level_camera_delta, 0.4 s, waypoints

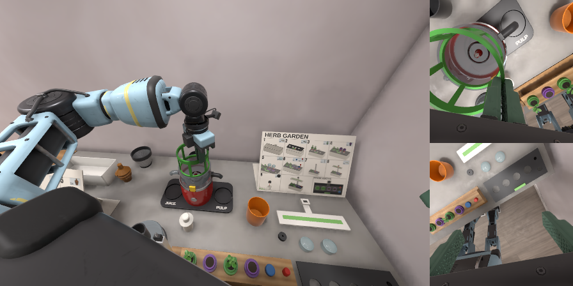R 353 180 83, 0 100 0, 92 0 -40, 110. L -48 347 359, 2 100 1, 58 -1 -81, 4. Base. Head 23 38. Camera 1425, 0 62 79, 100 0 0

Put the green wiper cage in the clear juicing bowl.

R500500500 L500545500500500500497 B500500500
